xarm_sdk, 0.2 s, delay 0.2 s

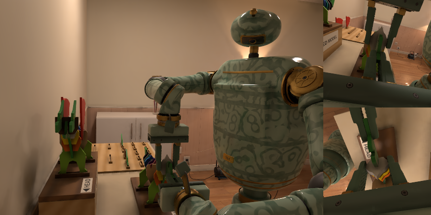R 452 88 175, 0 1 -100, 98 -17 0, 39. L 462 144 160, -17 -98 1, -98 17 0, 6. Base. Camera 745 693 428, -40 -91 -12, -92 40 4
right.set_servo_cartesian([452.2, 88.0, 175.2, -179.9, -0.4, 79.9])
right.set_gripper_position(301)
left.set_servo_cartesian([462.1, 144.1, 159.9, -15.8, -89.5, 95.8])
left.set_gripper_position(43)
base.move(0.0, 0.0, 0.0)

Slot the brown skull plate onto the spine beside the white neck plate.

right.set_servo_cartesian([451.8, 87.2, 167.5, -180.0, -0.4, 80.0])
right.set_gripper_position(224)
left.set_servo_cartesian([462.2, 144.1, 160.4, -11.3, -89.2, 91.4])
left.set_gripper_position(0)
base.move(0.0, -0.1, 0.0)
